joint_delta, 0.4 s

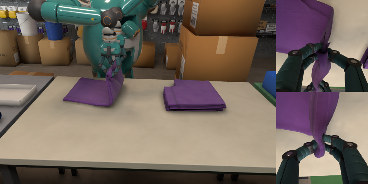R joints 80 74 -69 108 94 -85 -3, 436 -273 163, 0 1 -100, 59 81 1, 6, tips 0 -15 144, 12 8 146, -12 6 146. L joints 131 5 -105 84 -57 54 145, 329 -189 162, 8 -5 -100, 58 81 0, 2, tips 0 13 143, 12 -5 145, -12 -7 146. Torso joints 485. Base. Camera 1245 -699 533, -72 52 -46, 57 82 3

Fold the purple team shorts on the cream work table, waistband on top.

R500512504506507496495495t500530483i500477488m500475486 L507496508494507509501498t500474485i500521488m500524487
